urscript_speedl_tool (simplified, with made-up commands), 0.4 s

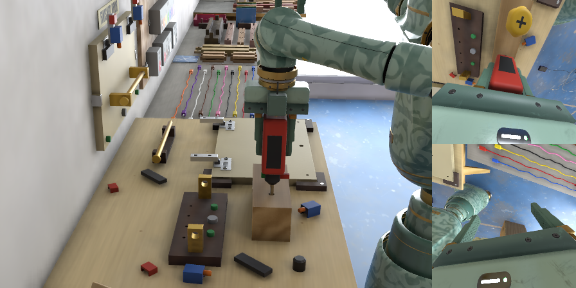R 217 312 1825, 1 100 -1, -44 1 90, 110. L 106 429 1025, -1 100 0, 100 1 -6, 42. Base. Camera 593, 0 38 92, 100 0 0

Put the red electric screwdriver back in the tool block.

right: speedl(in_tool([0.000, 0.000, 0.000, 0.00, 0.00, 0.00]), a=5)
right: rq_move(0)
left: speedl(in_tool([-0.001, -0.001, 0.003, 0.00, 0.01, 0.00]), a=5)
left: rq_move(117)
set_base([0.000, 0.000, 0.000])
